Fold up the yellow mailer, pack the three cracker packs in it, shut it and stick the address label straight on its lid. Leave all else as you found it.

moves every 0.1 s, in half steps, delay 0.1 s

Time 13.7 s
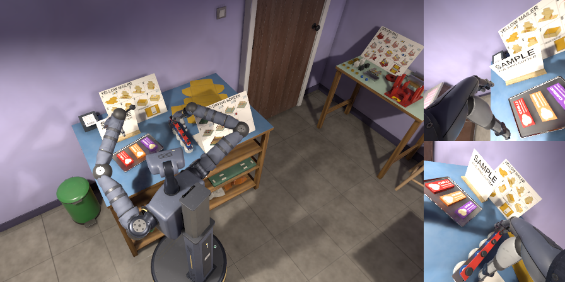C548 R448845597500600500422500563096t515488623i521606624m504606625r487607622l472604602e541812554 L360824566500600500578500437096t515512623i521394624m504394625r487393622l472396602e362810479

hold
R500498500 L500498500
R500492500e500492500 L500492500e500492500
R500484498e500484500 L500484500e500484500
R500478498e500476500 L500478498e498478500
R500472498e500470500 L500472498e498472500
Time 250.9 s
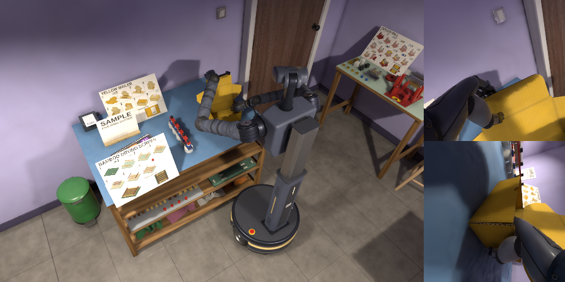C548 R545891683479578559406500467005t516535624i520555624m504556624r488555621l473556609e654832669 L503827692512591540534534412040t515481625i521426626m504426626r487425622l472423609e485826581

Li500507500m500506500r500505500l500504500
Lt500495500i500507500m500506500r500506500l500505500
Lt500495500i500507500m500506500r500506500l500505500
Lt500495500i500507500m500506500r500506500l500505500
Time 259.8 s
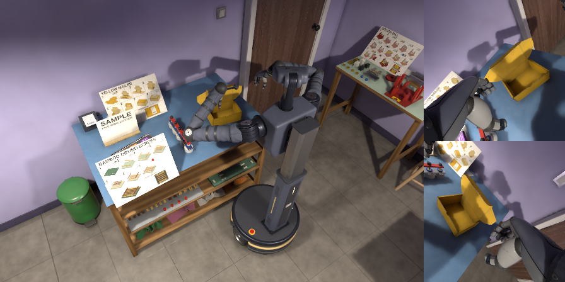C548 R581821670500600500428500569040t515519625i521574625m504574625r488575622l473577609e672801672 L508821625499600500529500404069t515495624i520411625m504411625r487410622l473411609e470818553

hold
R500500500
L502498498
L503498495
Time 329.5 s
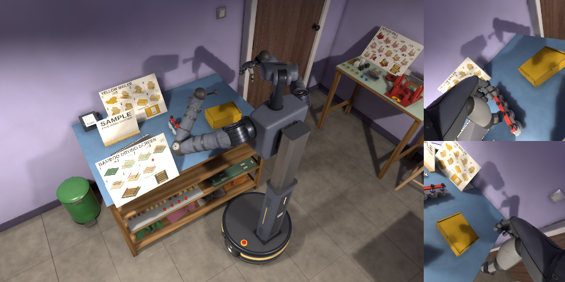C548 R554798661500600501428499569080t515499625i521595626m504594625r487595622l472595607e632802656 L477813599500600500536500407035t515479624i521428625m504428625r488428622l472425609e457813519

R500500498 B489499559
B488499562
B487499565
B486499569
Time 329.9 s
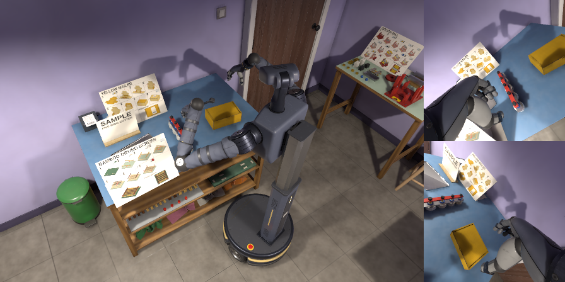C548 R532798647500600501415499553080t515499625i521595626m504594625r487595622l472595607e607802659 L469813572500600500554500416035t515479624i521428625m504428625r488428622l472425609e467813485

R500498498 L502498498 B486499572
B485499575
B485499577
B484499579
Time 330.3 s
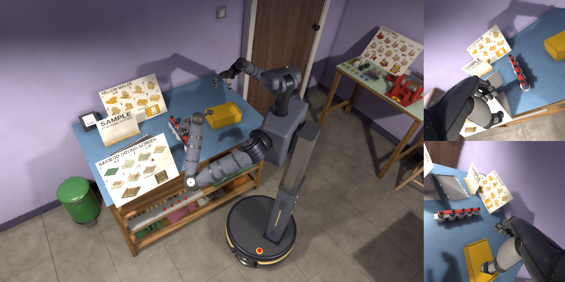C548 R511798627500600500406499533080t515499625i521595626m504594625r487595622l472595607e581801655 L467813540500600500571500430035t515479624i521428625m504428625r488428622l472425609e485813455

B484499581
L502500500 B484499583
B484499584
B483498585
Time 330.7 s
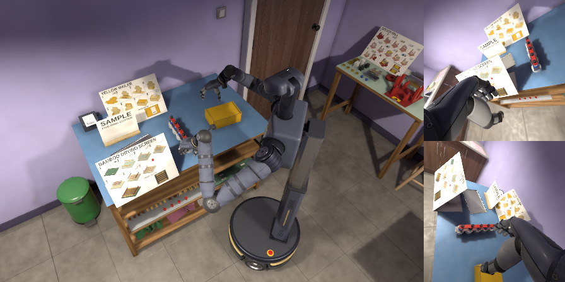C548 R496798604499600500401499512080t515499625i521595626m504594625r487595622l472595607e562801648 L472813509500600500585500447035t515479624i521428625m504428625r488428622l472425609e504813433

B483498586
B483498586
B483498585
B483498585
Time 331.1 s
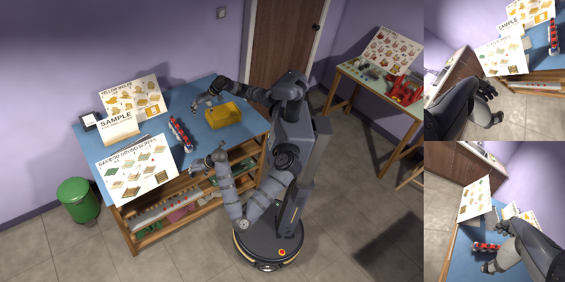C548 R485798573499600500401499486080t515499625i521595626m504594625r487595622l472595607e537801632 L487813475500600500596500471035t515479624i521428625m504428625r488428622l472425609e538813409

B483498584
B484498583
B484498582
B484498580
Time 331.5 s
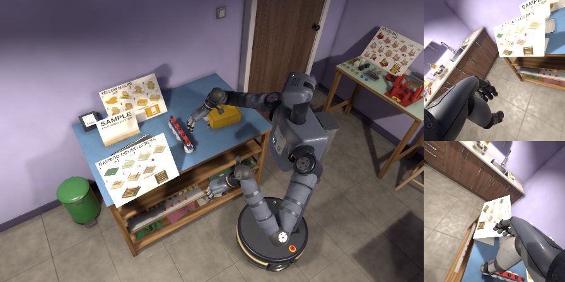C548 R483798540499600500408499461080t515499625i521595626m504594625r487595622l472595607e518801610 L510813446500600500600500496035t515479624i521428625m504428625r488428622l472425609e576813396

B485498578
B485498576
B485498575
R500500502 B486498572
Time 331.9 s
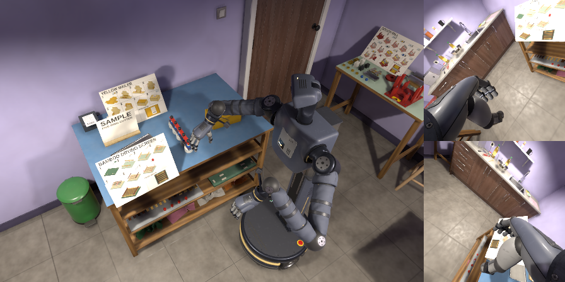C548 R490798506499600500422499437080t515499625i521595626m504594625r487595622l472595607e503801580 L541813423500600500597500523035t515479624i521428625m504428625r488428622l472425609e623813393

B487499568
B487499565
B488499563
B489499560
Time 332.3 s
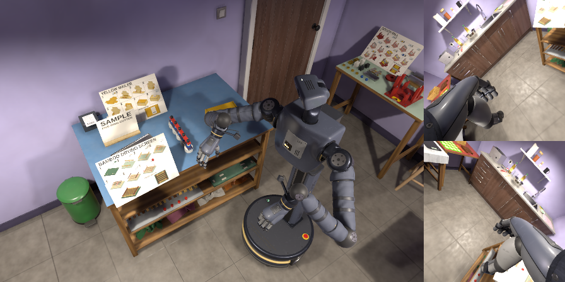C548 R501798482499600500437499423080t515499625i521595626m504594625r487595622l472595607e499801558 L568813411500600500590500543035t515479624i521428625m504428625r488428622l472425609e654813398

B490499555
L498500500 B490499551
R498500502 B491499547
B492499543
